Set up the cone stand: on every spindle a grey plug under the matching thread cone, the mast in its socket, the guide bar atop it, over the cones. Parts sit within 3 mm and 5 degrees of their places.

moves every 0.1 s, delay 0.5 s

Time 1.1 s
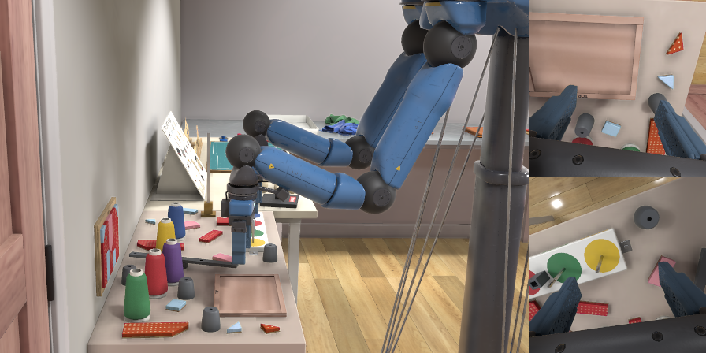C513 R497629696500600500492500400094e570592718 L491629599500600500492500400094e565595615

hold
R499497504500500501500 L498503496500500501500
R497493510500500503500 L494508489500500503470
R493486520501501507500 L488515478501500506500
R489479531502502510500 L482522467501500510500
R486475538502502512500 L479527460501500512500
R485474540502502512500 L479528459501500512500
R485473541502502513500 L482523465500500510500
R485472541502502513500 L487516475500500508500
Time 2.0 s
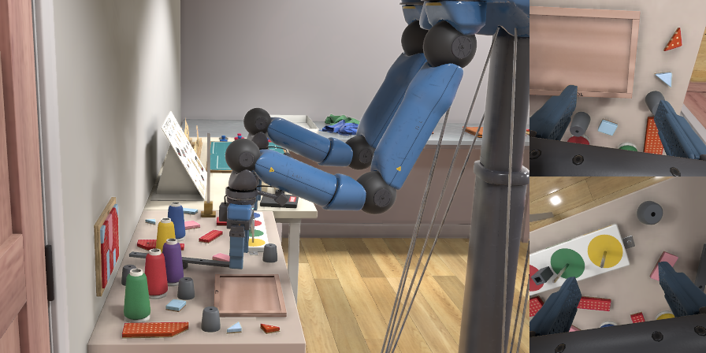C513 R495625701495600500491500400094e571593720 L488632594495600500492500400094e566594614

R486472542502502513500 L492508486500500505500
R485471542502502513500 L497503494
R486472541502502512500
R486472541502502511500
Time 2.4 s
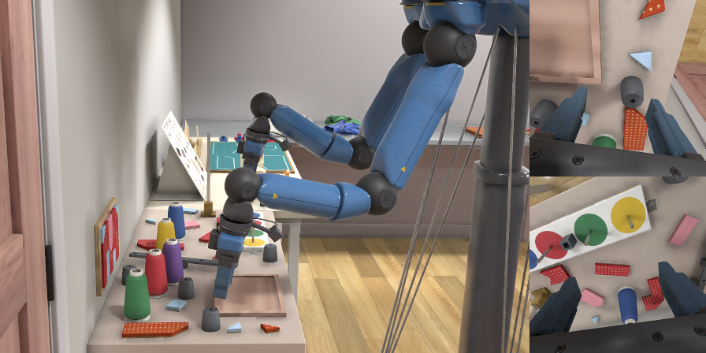C513 R488614718476597503488500401094e572594726 L480644577480598502492500400064e565593607

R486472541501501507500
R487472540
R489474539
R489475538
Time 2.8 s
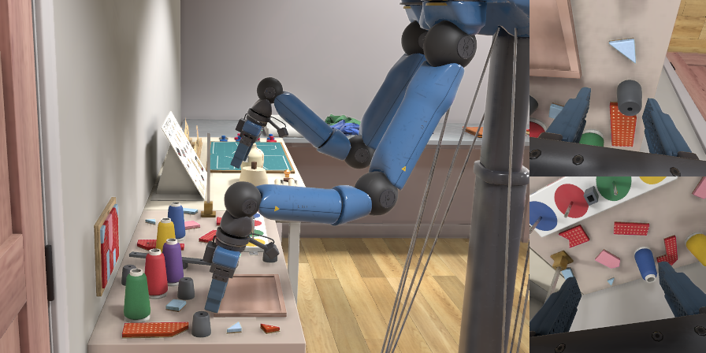C513 R481602736458591506485500401094e572594732 L478646573476597502492500400064e565593606

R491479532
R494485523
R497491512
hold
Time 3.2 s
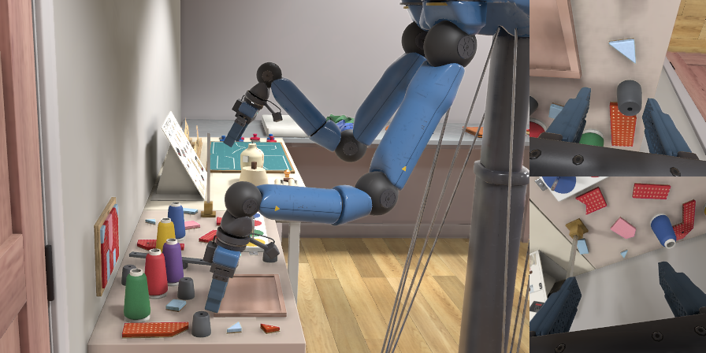C513 R475590753453588507485499401094e564589739 L478646574476597502492500400064e565593606

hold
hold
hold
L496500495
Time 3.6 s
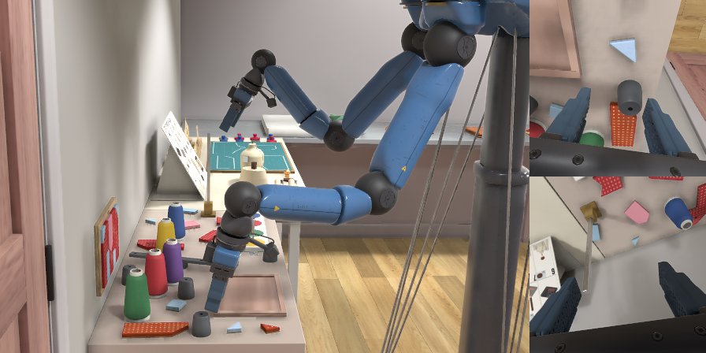C513 R472583764453588507485499401094e558585744 L478646574476597502492500400064e565593606

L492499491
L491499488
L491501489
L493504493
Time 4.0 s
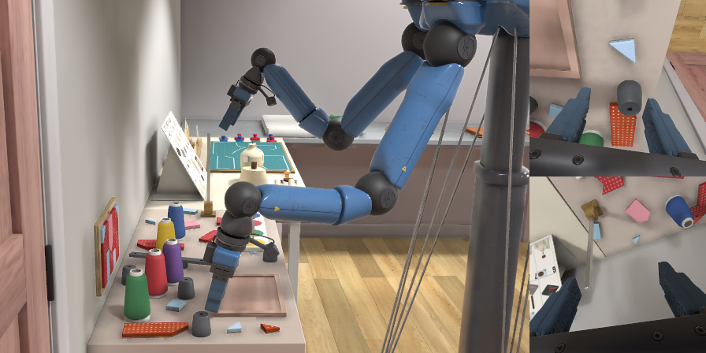C513 R472583764453588507485500401094e558584745 L478646574476597502492500400064e565593606

L496509498
L496517501
L495522501
L495520501
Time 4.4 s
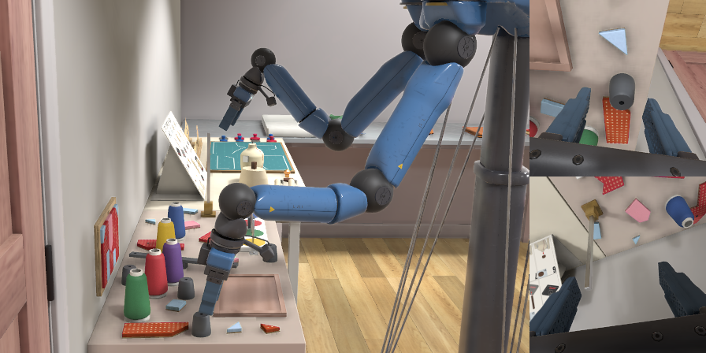C513 R472583764453588507484500401094e558584745 L474646569476597502492500400064e561590603

L496513500500500501500
L498506500
hold
hold
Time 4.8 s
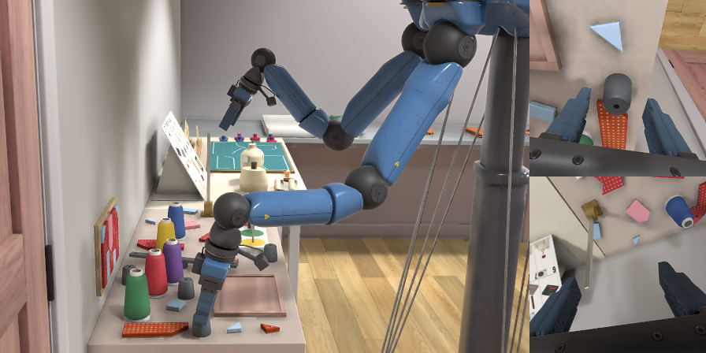C513 R472583764453588507484500401094e558584745 L472652569476597502492500400064e559589602

L501499500500500500460
L501500500500500500460
L500500500500500500460
hold
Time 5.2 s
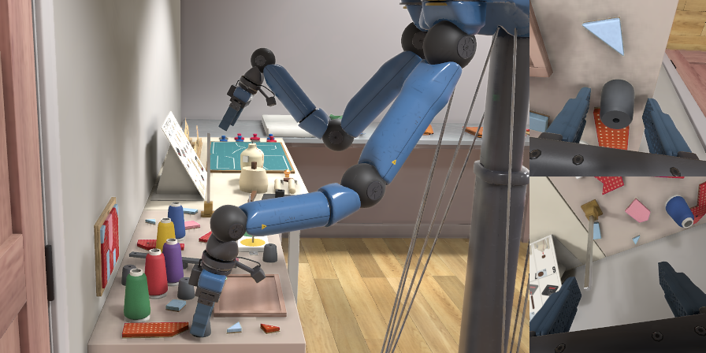C513 R472583764453588507484500401094e558584745 L471657569475597502492500400064e557587602

L500499500500500500460
L501500500500500500460
L501498500
L500490501
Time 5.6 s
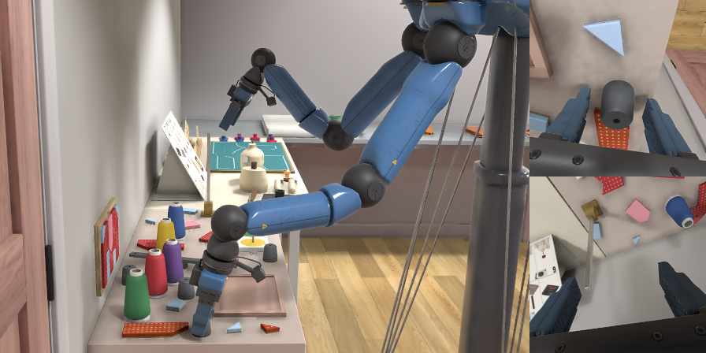C513 R472583764453588507484500401094e558584745 L471657569475597502492500400054e557587602

L500482505500501500500
L503477520500504500500
L507476537500506500500
L509479548500507500500
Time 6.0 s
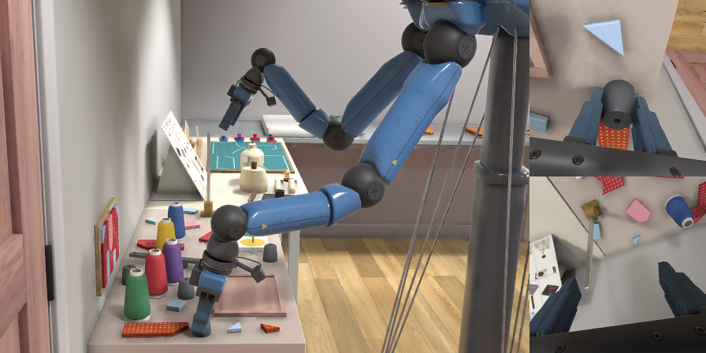C513 R472583764453588507484500401094e558584745 L471657569475597502492500400037e557588602

L509484553500508499500
L509488555500508499500
L509490554501508500500
L509491553501508500500
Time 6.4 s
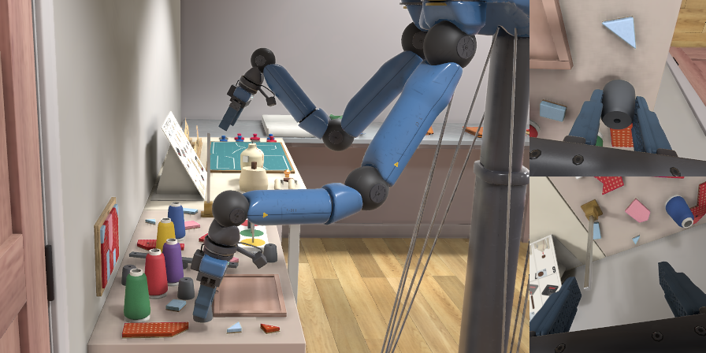C513 R472583763453588507484500401094e558584745 L472648577475597503487500401037e561591606

L509491554501508500500
L509490554500508500500
L509490554500508500500
L509490554501508500500
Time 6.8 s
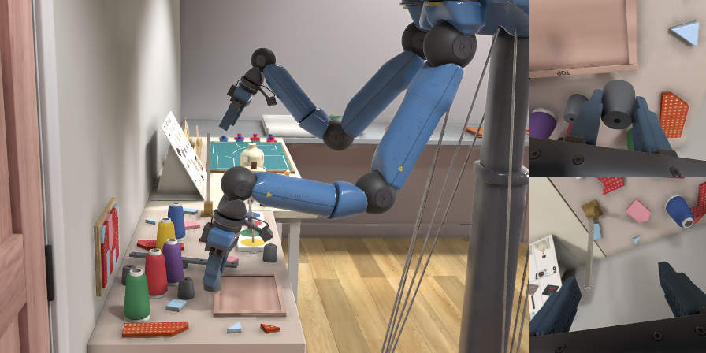C513 R472583764453588507484500401094e558584745 L476642601476597506476499403037e567595615

L509491554501508500500
L509491554500508499500
L509491554500508499500
L509492553501507500500
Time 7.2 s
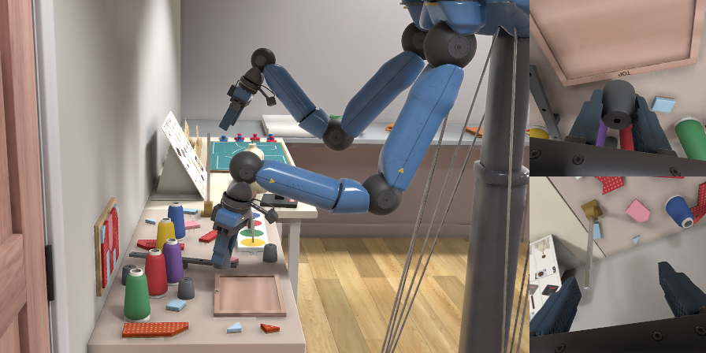C513 R472583764453588507484500401094e558584745 L479638621476597508465499406037e570597621

L509493554501507500500
L509493554501508500500
L509493554500508500500
L510494554500508500500
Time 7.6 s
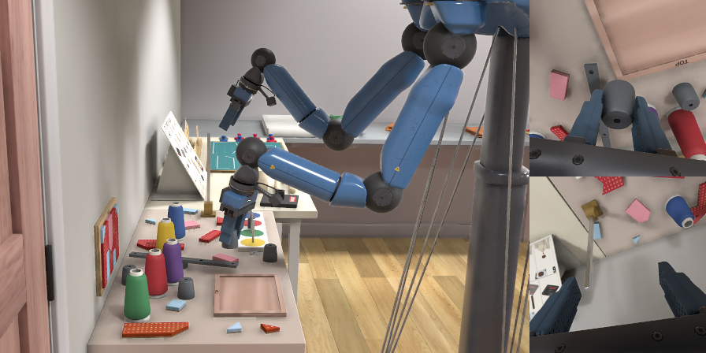C513 R472583764453588507484500401094e558584745 L483634648478597511453499412037e571597629

L509495554501508500500
L509497554501508500500
L509498554500507500500
L510500554500507500500
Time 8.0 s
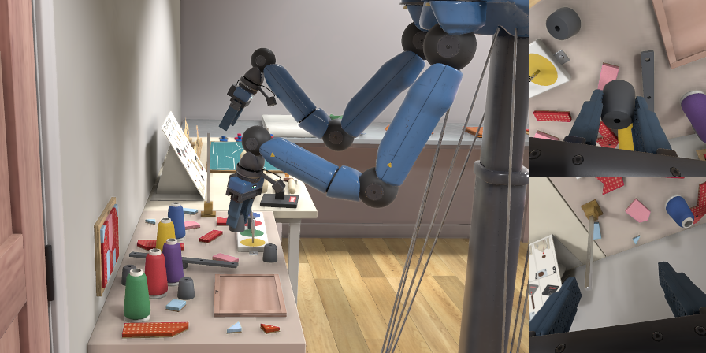C513 R472583764453588507484500401094e558584745 L486631672480597513443499418037e570596637

L510502554501508500500
L509504553501508500500
L508505550501507500500
L507505538501505500500
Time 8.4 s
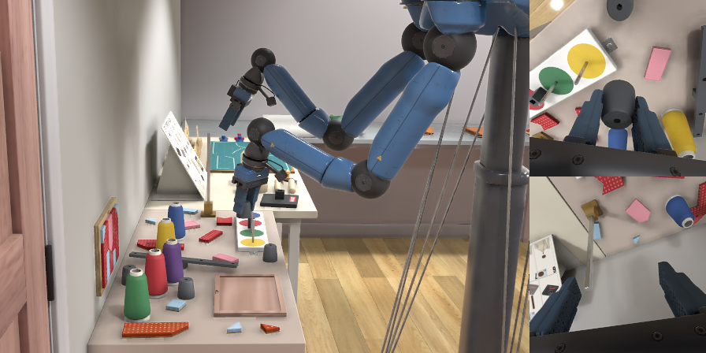C513 R472583764453588507484500401094e558584745 L490629696481597515434499425037e567592646

L505504525500504500500
L502502512
hold
hold
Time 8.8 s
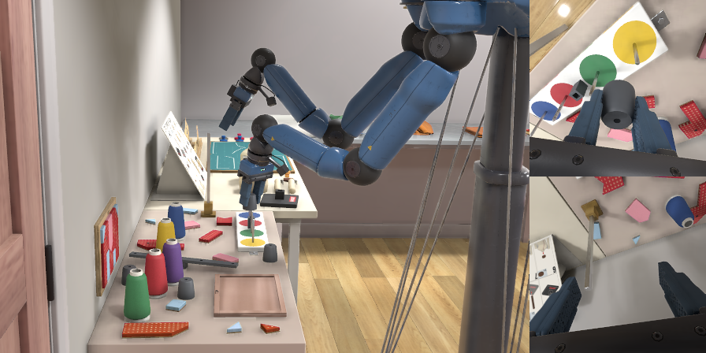C513 R472583764453588507484500401094e558584745 L493631719483597518426500433037e563586658

hold
hold
L500503499
L500508499
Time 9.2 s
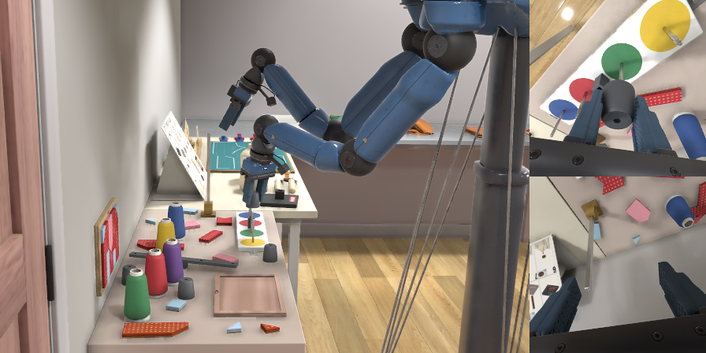C513 R472583764453588507484500401094e558584745 L494632726484597518424500435037e562584662

L500512499
L500514499
L500520500
L500526500
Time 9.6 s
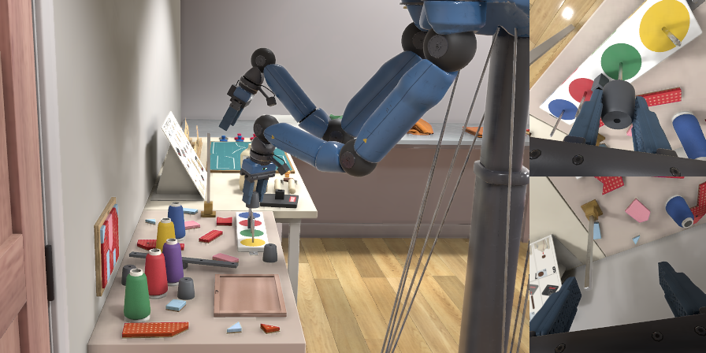C513 R472583764453588507484500401094e558584745 L494633726484597518424500435037e562584662

L500528500
L501527500
L501522500
L500515500501500500513
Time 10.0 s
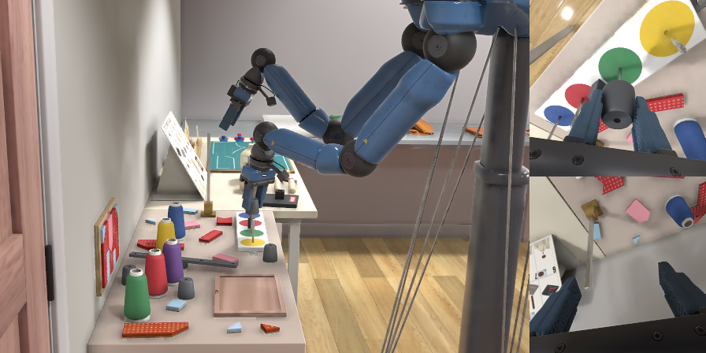C513 R472583764453588507484500401094e558584745 L494640726484597518424500435037e562584661

L500508499
hold
hold
hold
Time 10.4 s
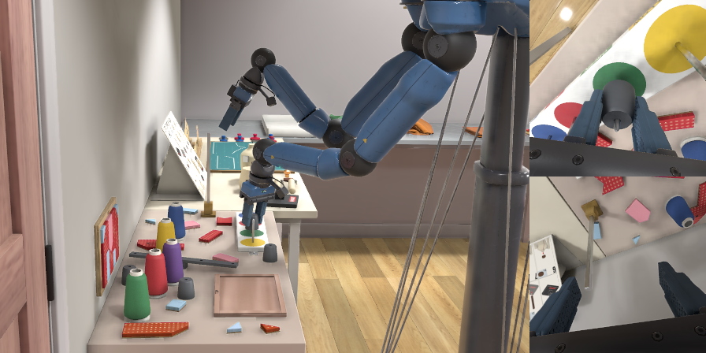C513 R472583764453588507484500401094e558584745 L494651726484597518424500435037e562584662

hold
L501498500
R501499500 L501491500
L501481500500500500514
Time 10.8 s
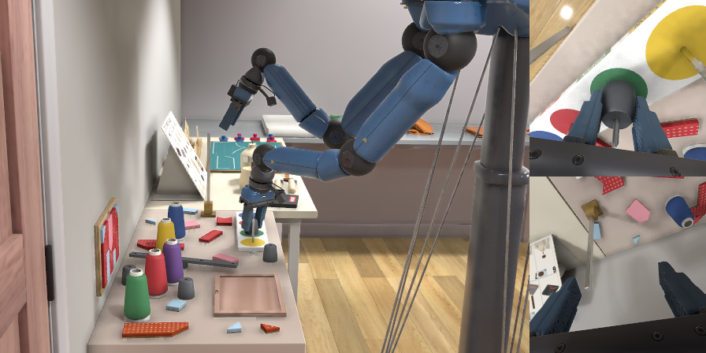C513 R472583764453588507484500401094e558584745 L494654726484597519424500435050e562584662

L501468495498498499500
L503461487497496498500
L508466473496495496500
L512477459496494495500
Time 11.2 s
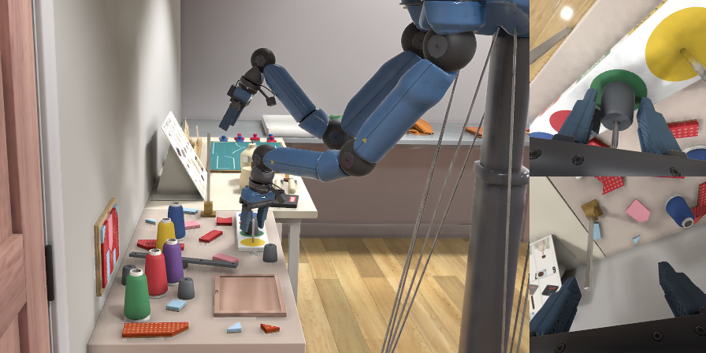C513 R472583764453588507484500401094e558584745 L494652726484597519424500435050e562584661

L514489450495493495500
L515498447495493495500
L514505447495493495500
L514511449495493495500
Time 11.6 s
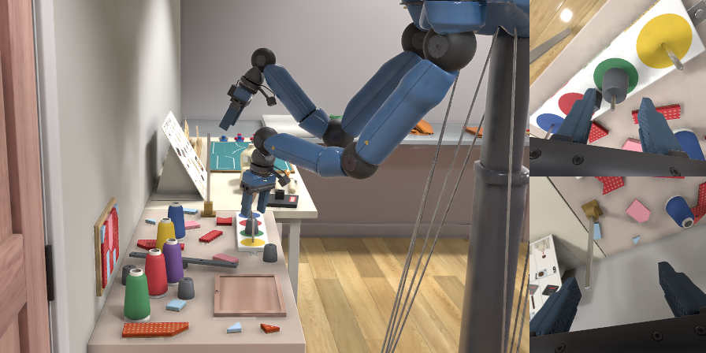C513 R472583764453588507484500401094e558584745 L496638720487598515427500432064e564587658

L514519453495493495500
L512524459495494495500
L508522471496495496500
L505517484497496498500
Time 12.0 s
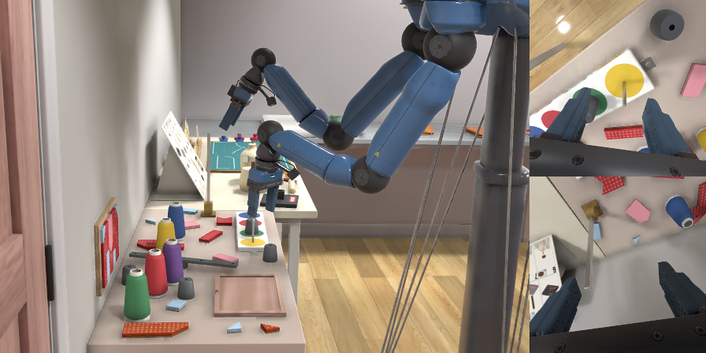C513 R472583764453588507485500401094e558584745 L503636698492599508435501424064e570594648

L503510494
hold
L500500500
hold
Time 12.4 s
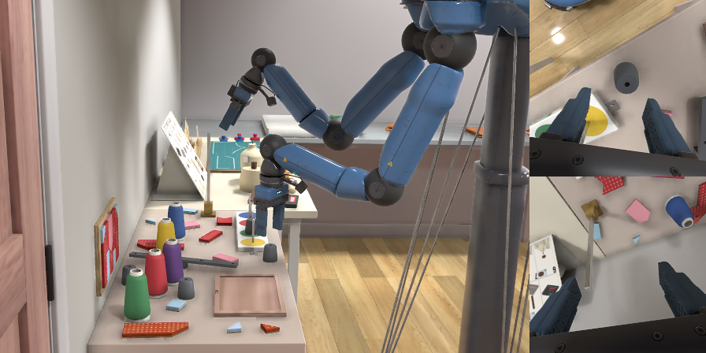C513 R472583764453588507484500401094e558584745 L508643682498600502441500419064e576597641

L500500500
L499504500
L499510501
L499518501
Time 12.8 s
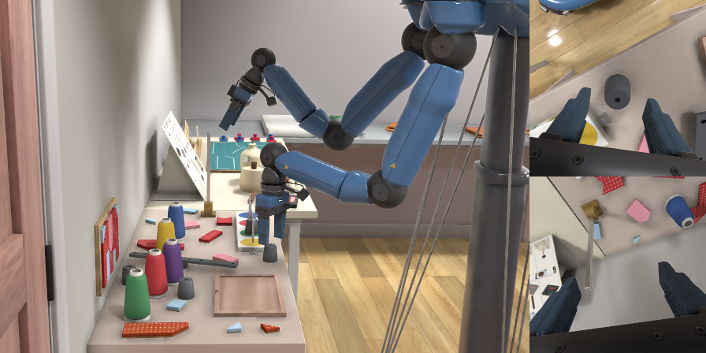C513 R472583764453588507484500401094e558584745 L509647679499600500443500418064e577598639

L500522500
L500519500
L500513500
L500506500
hold
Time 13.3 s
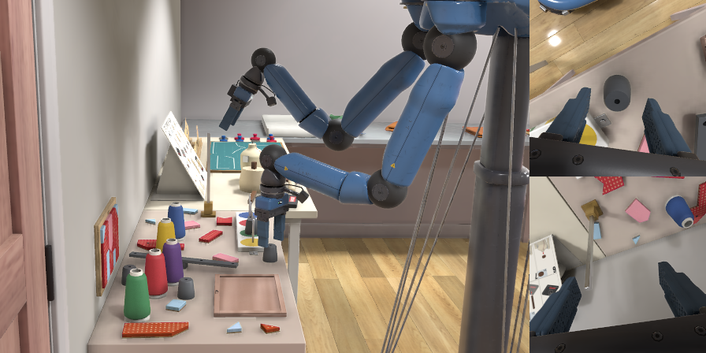C513 R472583764453588507484500401094e558584745 L508650680499600500443500418064e577598639

hold
L500500500500500499460
L500500500500500499460
L500499500500500500460
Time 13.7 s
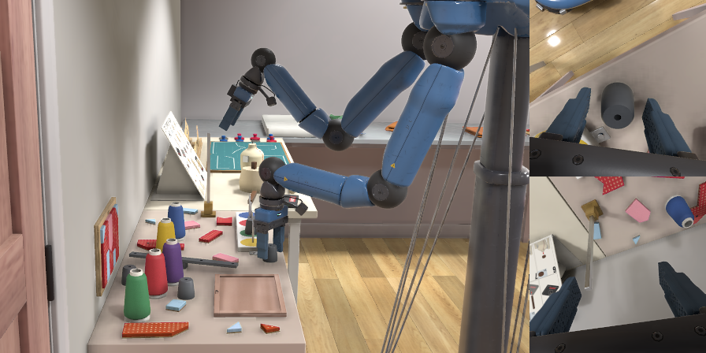C513 R472583764453588507484500401094e558584745 L508658680500600500443500418064e577598639

L501499500500500500460
L501500500500500500460
L500500500500500500490
L500495500500500500490
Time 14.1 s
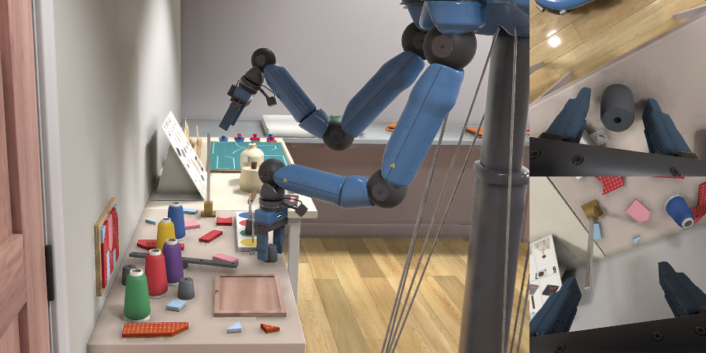C513 R472583764453588507484500401094e558584745 L508658680500600500443500418064e577598639

L500487500500500500490
L497476505
L493465514
L489460524
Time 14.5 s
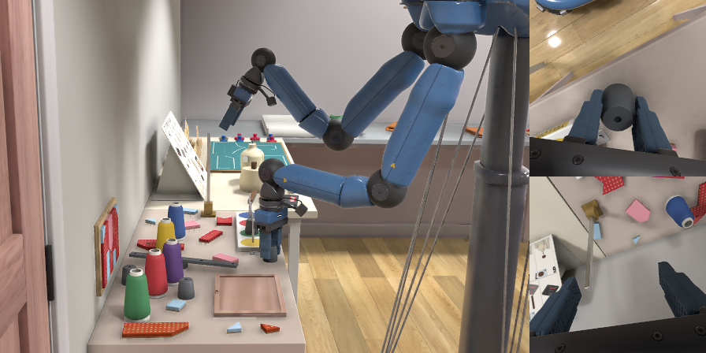C513 R472583764453588507484500401094e558584745 L508658680500600500443500418037e577598639

L487462530
L484467535
L482473538
L484484534
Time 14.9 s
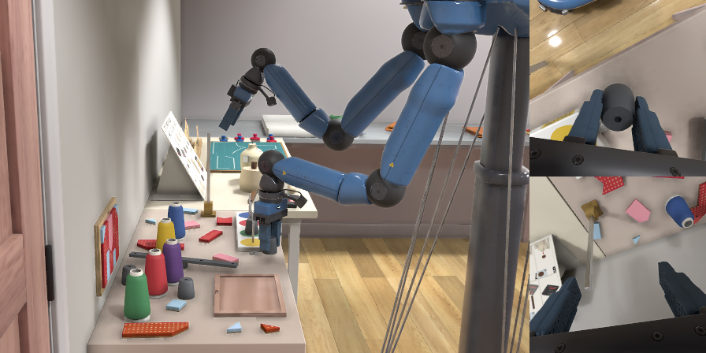C513 R472583764453588507484500401094e558584745 L507650681500600500443500418037e576598640

L489497525
L494503514
L497502505
hold
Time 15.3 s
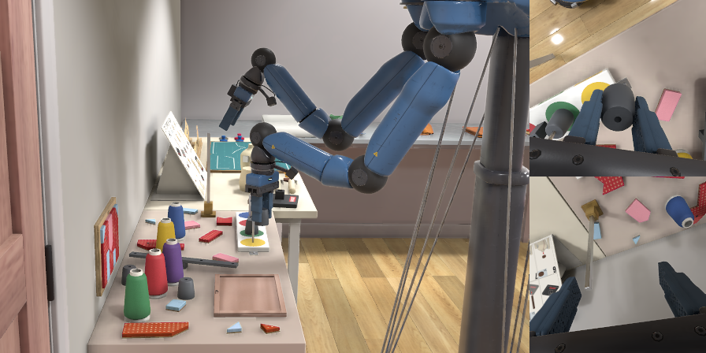C513 R472583764453588507484500401094e558584745 L499634697500600499443500418037e564589652

L500500500
hold
L501502500
L500505500
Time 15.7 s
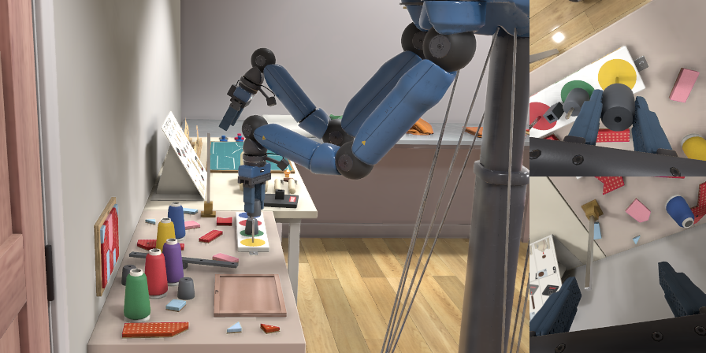C513 R472583764453588507484500401094e558584745 L496633704500600499443500418037e559585657

L500509500
L500512499
L500518499
L500523500
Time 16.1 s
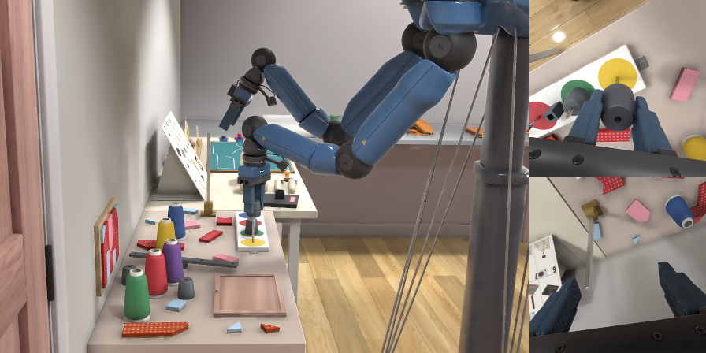C513 R472583764453588507484500401094e558584745 L496634704500600500443500418037e559585657

L501527500
L501529500
L500526500
L500519500
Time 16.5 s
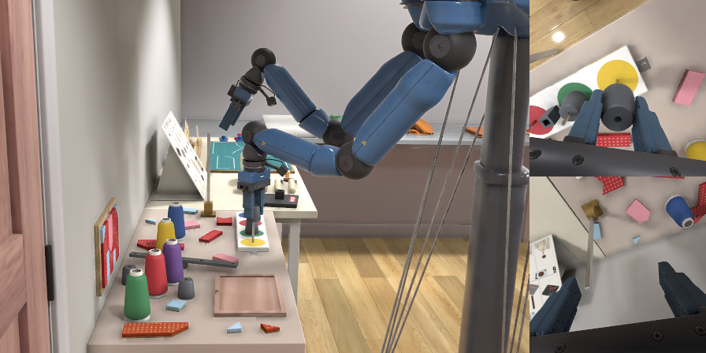C513 R472583764453588507484500401094e558584745 L496638704500600500443500418037e559585657

L500511500501500500513
hold
hold
hold
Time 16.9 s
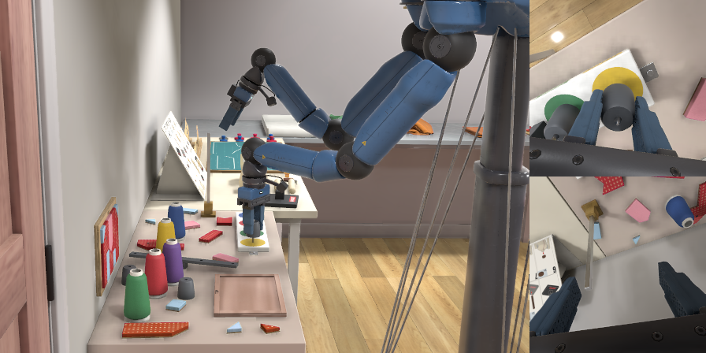C513 R472583764453588507484500401094e558584745 L496652704500600500443500418037e559585657

hold
hold
L501494500
L501485500
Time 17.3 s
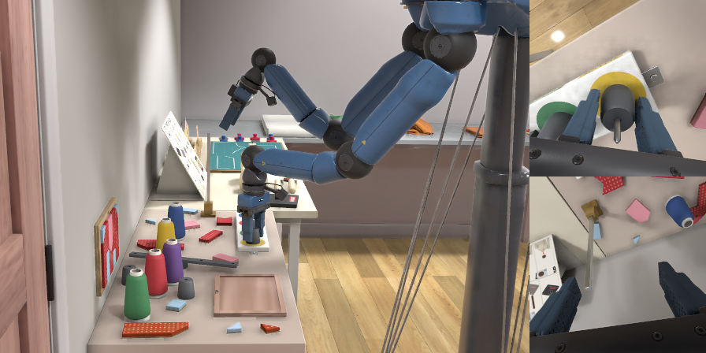C513 R472583764453588507484500401094e558584745 L496654704500600500443500418050e559585657

L501474495500500501514
L502464486
L504466473501499502500
L507476458501498502500
